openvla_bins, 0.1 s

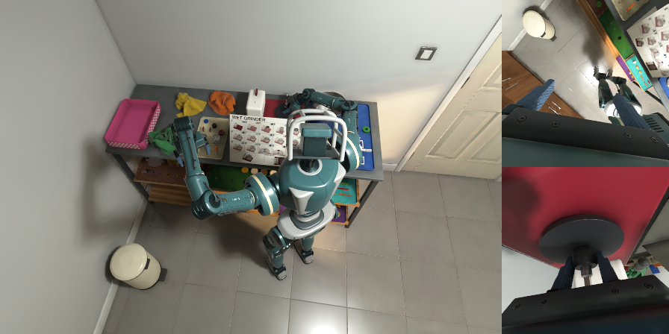R 220 -368 1957, -57 29 77, -25 83 -50, 40. L -235 -40 1281, 4 52 85, 88 -43 22, 110. Base. Camera 1578, -4 -52 -85

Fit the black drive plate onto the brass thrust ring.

128 128 128 128 128 128 119 128 128 128 128 128 128 255 128 128 128
